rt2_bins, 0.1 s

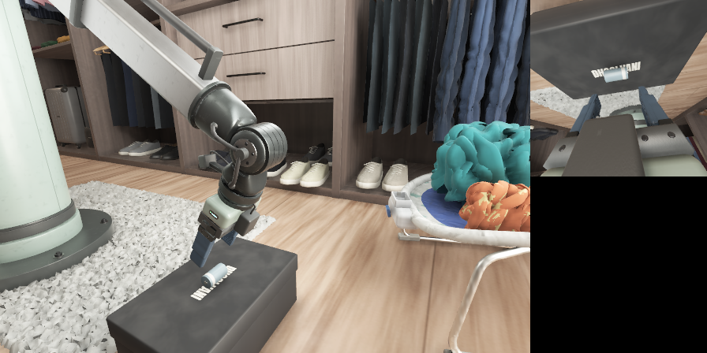R 577 -505 197, -36 35 -87, -70 -71 0, 70. Camera 576 -980 466, 20 94 -29, 97 -22 -5

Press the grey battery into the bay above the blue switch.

0 128 128 121 127 126 127 76
